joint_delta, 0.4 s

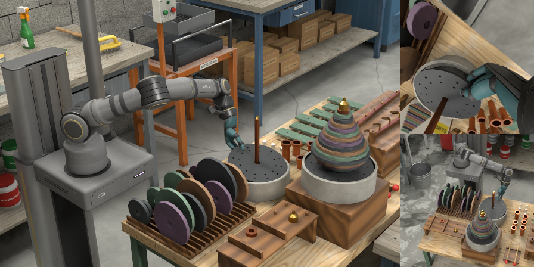R joints -26 62 63 85 -88 82 -62, 381 389 99, 92 -19 -35, -34 8 -94, 1, tips 12 34 103, 19 47 104, 3 48 105. Torso joints 580. Base. Camera 1501 -949 1089, -62 63 -47, 73 68 -4

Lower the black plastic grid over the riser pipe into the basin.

R500497502500502502500501t500499500i499501500m501501500 B500500500
